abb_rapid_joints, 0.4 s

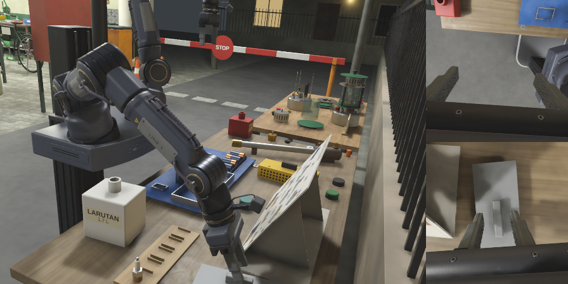R joints 26 61 11 60 -25 33 -19, 676 -376 83, 40 7 -91, 17 -98 0, 38. L joints 46 -23 -3 94 -14 93 -52, 161 465 471, 0 0 -100, 0 -100 0, 110. Torso joints 581. Base. Camera 849 -965 592, -38 86 -35, 90 43 7
T_ROB_R: MoveAbsJ [26.1,61.1,10.8,60.4,-25.2,33.2,-19.3], vmax, fine, tool0;
T_ROB_R: g_MoveTo 38.0;
T_ROB_L: MoveAbsJ [46.2,-22.9,-3.4,93.9,-14.2,93.3,-52.3], vmax, fine, tool0;
T_ROB_L: g_MoveTo 110.0;
Set_torso [580.7];
Set_base [0.0,0.0,0.0];

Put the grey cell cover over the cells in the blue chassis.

T_ROB_R: MoveAbsJ [26.5,64.0,10.3,59.2,-25.3,31.2,-19.4], vmax, fine, tool0;
T_ROB_R: g_MoveTo 29.0;
